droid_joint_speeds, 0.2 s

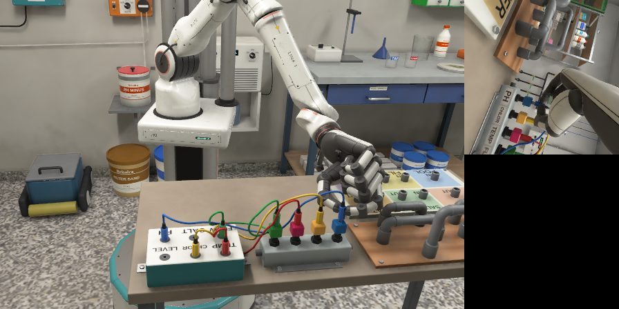R joints -51 40 101 -145 57 61, 676 457 113, 87 -37 -33, 41 91 9, 0, tips 25 53 154, 26 79 156, 10 64 89, -15 61 80, -31 59 72. Torso joints 527. Base. Camera 1348 288 547, -90 -7 -43, -9 100 3

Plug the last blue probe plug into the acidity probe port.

[0.00, 0.04, -0.01, -0.02, 0.02, 0.02, 1.00, 0.000, 0.000, 0.000, 0.000, 0.000, 0.000, 0.000, 0.000, 0.000, 0.000, 0.000, 0.000, 0.000, 0.000, 0.000, -0.001, 0.000, 0.000, 0.00]
